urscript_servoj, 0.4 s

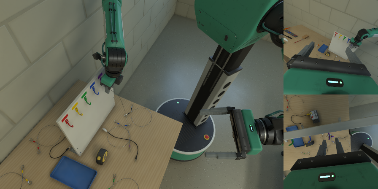R joints 87 18 -106 84 78 -79 -55, 644 -71 1094, 13 -17 -98, -82 -57 -1, 30. L joints -7 49 23 127 -97 49 -14, 536 366 1314, 80 -55 -24, -55 -83 10, 110. Torso joints 873. Base. Camera 827 451 1778, -35 -49 -80, -86 51 6
servoj([1.5189, 0.3122, -1.8476, 1.4688, 1.3597, -1.3829, -0.9595]) # right
rq_move(185) # right
servoj([-0.1203, 0.8571, 0.3997, 2.2179, -1.6852, 0.8617, -0.2397]) # left
rq_move(0) # left
set_torso([0.873])
set_base([0.000, 0.000, 0.0000])

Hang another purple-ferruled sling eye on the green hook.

servoj([1.5283, 0.3015, -1.8387, 1.4861, 1.3662, -1.4003, -0.9367]) # right
servoj([-0.1214, 0.8567, 0.4010, 2.2179, -1.6841, 0.8619, -0.2409]) # left
set_base([0.000, 0.000, -0.0002])
